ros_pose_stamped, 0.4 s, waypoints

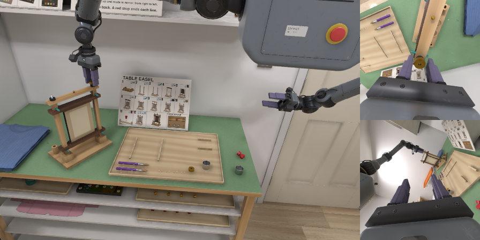R 324 -70 1106, -13 99 10, 48 15 -86, 56. L 246 748 1155, 0 0 -100, 43 90 0, 37. Base. Camera -726 264 1593, 85 6 -52, 10 -99 5
right_pose: {position: {x: 0.3244, y: -0.0699, z: 1.1063}, orientation: {x: -0.636, y: -0.216, z: -0.142, w: 0.727}}
right_gripper: {position: 0.0562}
left_pose: {position: {x: 0.2459, y: 0.7484, z: 1.1552}, orientation: {x: 0.221, y: 0.975, z: 0.002, w: 0.001}}
left_gripper: {position: 0.0367}
base: {forward: 0.0000, left: 0.0000, turn_left: 0.000}

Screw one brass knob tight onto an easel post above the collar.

right_pose: {position: {x: 0.3243, y: -0.0697, z: 1.1062}, orientation: {x: -0.635, y: -0.217, z: -0.143, w: 0.727}}
left_pose: {position: {x: 0.2463, y: 0.7484, z: 1.1553}, orientation: {x: -0.205, y: 0.979, z: 0.000, w: -0.002}}
base: {forward: 0.0000, left: 0.0002, turn_left: 0.000}
